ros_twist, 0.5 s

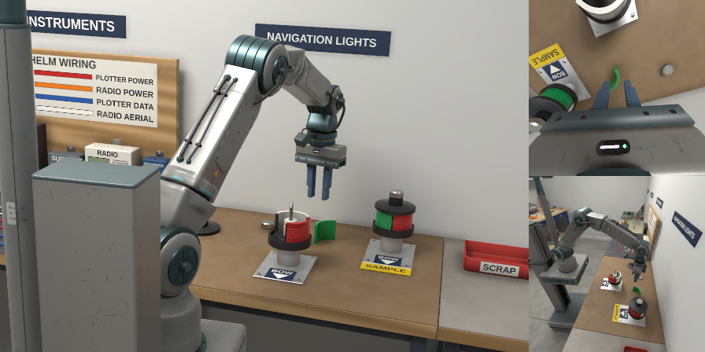R 613 -197 128, 0 -1 -100, 34 94 -1, 26. Camera -878 -347 601, 94 18 -28, 20 -98 4

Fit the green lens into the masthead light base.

twist: {linear: {x: 0.040, y: -0.014, z: -0.085}, angular: {x: 0.00, y: -0.02, z: -0.69}}
gripper: {position: 0.026}
